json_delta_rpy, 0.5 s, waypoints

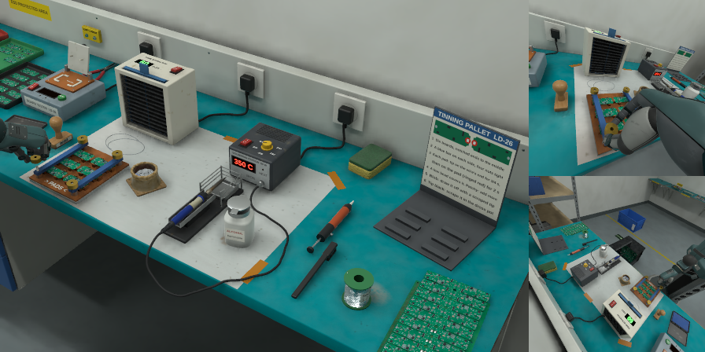R 401 299 70, -7 39 -92, 99 17 0, 10, tips 15 29 124, 16 63 125, 7 45 62. Base. Camera 832 -947 917, 6 80 -60, 100 -7 0

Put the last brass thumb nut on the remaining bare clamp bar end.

{"arm": {"position": {"x": -1.2, "y": 0.1, "z": -8.7}, "rotation": {"roll": -0.1, "pitch": -0.1, "yaw": -0.1}, "grip": 0.00, "thumb": {"thumb_x": 0.7, "thumb_y": 7.9, "thumb_z": -2.0}, "index": {"index_x": 1.0, "index_y": -7.2, "index_z": -1.9}, "middle": {"middle_x": 0.0, "middle_y": 0.0, "middle_z": -0.1}}}
